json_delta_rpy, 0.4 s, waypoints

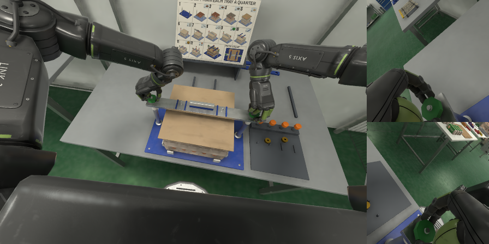R 435 -242 946, 0 -1 -100, -95 -31 0, 31, tips 15 23 124, 24 69 125, 6 70 125, -10 42 56, -22 41 51. L 469 178 947, 0 0 -100, -13 -99 0, 31, tips 16 -24 124, 24 -69 125, 6 -69 125, -10 -42 56, -22 -41 51. Base. Camera 93 5 1414, 50 5 -86, 10 -99 0

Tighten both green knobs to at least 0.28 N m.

{"right": {"position": {"x": -1.5, "y": 0.9, "z": 0.6}, "rotation": {"roll": 0.3, "pitch": 0.2, "yaw": -51.7}, "grip": 0.17, "thumb": {"thumb_x": 0.7, "thumb_y": 24.8, "thumb_z": -8.1}, "index": {"index_x": -2.0, "index_y": -10.9, "index_z": -3.3}, "middle": {"middle_x": 0.0, "middle_y": -10.9, "middle_z": -4.2}, "ring": {"ring_x": 0.0, "ring_y": 1.8, "ring_z": -0.8}, "little": {"little_x": 0.4, "little_y": 0.0, "little_z": 0.2}}, "left": {"position": {"x": -0.7, "y": -0.4, "z": 0.8}, "rotation": {"roll": -0.5, "pitch": -0.2, "yaw": -51.8}, "grip": 0.16, "thumb": {"thumb_x": 0.8, "thumb_y": -25.3, "thumb_z": -7.1}, "index": {"index_x": -1.5, "index_y": 12.9, "index_z": -3.1}, "middle": {"middle_x": 0.4, "middle_y": 10.1, "middle_z": -3.0}, "ring": {"ring_x": -0.8, "ring_y": -1.8, "ring_z": -0.8}, "little": {"little_x": -0.1, "little_y": -1.3, "little_z": -0.3}}, "base": {"forward": 0.1, "left": 0.1, "turn_left": 0.0}}
